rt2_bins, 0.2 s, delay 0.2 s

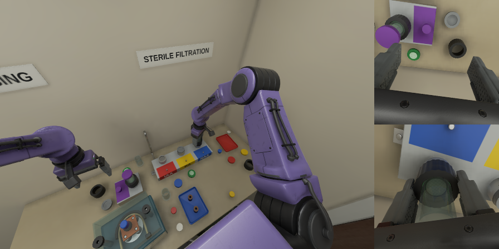R 524 -348 84, 1 1 -100, -43 90 0, 55. L 472 161 232, 0 0 -100, 7 100 0, 94. Base. Camera 123 -41 695, 63 -36 -69, -50 -87 0

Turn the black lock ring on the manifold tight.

0 128 128 128 128 128 102 124 128 128 128 128 128 128 0 128 128 128
